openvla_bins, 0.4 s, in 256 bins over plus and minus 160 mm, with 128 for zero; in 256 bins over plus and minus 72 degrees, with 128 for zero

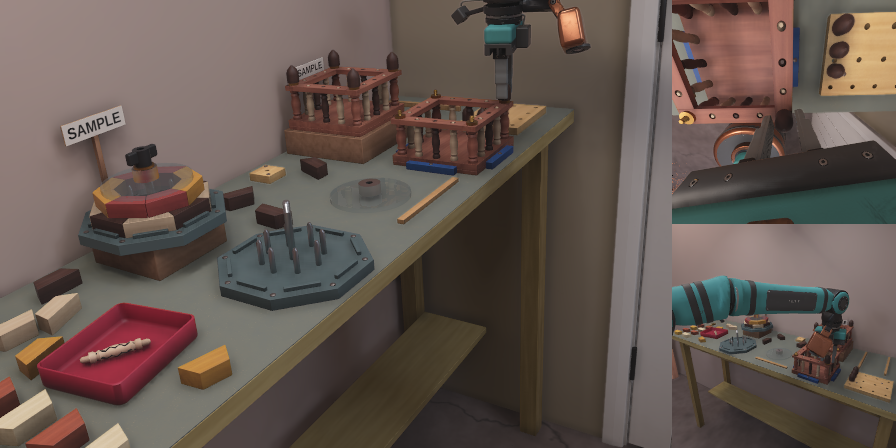R 308 -247 1345, 9 91 40, 38 -41 83, 30. Camera 1324, -9 -91 -41

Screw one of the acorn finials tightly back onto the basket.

128 128 128 120 51 94 71
